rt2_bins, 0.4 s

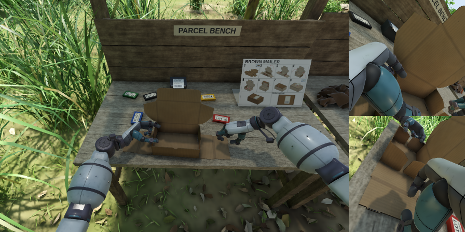R 640 -276 34, 6 17 -98, 22 96 18, 17, tips 24 32 133, 26 84 136, 9 55 93. L 658 95 80, -5 -98 -19, -100 5 -1, 49, tips 22 -10 154, 22 -104 154, 9 -54 93. Base. Head 0 46. Camera 112 -1 766, 70 0 -72, 0 -100 0

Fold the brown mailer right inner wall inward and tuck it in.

0 128 126 115 129 131 128 218 128 128 128 128 128 128 128 128 128 128 128 128 128 128 128 137 128 128 128 128 127 128 128 128 128 128 128 128 128 128
